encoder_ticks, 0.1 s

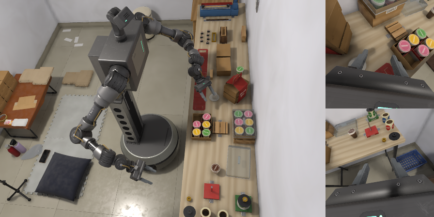R joints -48 38 53 110 -44 -9 -125, 305 -635 959, 79 -7 -61, -8 -100 0, 63. L joints 49 22 -72 98 -36 -46 -102, 568 2 924, 53 -46 -71, -66 -75 0, 66. Torso joints 847. Camera 673 -1147 2461, -22 54 -81, 97 20 -13
1503,2477,2653,3297,1545,1951,627,63,2603,2300,1233,3164,1636,1528,893,66,847

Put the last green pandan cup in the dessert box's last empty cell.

1502,2477,2653,3298,1545,1950,627,63,2579,2376,1252,3223,1652,1484,936,66,847
